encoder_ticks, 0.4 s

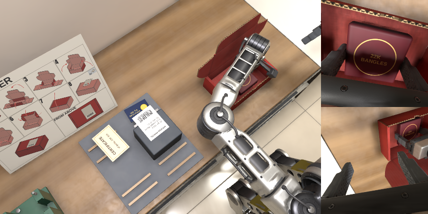R joints 79 64 -47 116 102 -96 49, 402 -224 201, 23 35 -91, -14 93 33, 79. L joints 93 8 -95 79 94 -87 73, 462 -18 39, 0 0 -100, -5 100 0, 89. Torso joints 377. Camera 201 541 1059, 31 -23 -92, -59 -81 1
2949,2775,1508,3372,3213,952,2603,79,3106,2144,971,2950,3113,1064,2882,89,377

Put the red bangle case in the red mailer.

2949,2774,1508,3372,3213,952,2603,79,3087,2143,962,2948,3096,1081,2882,102,377
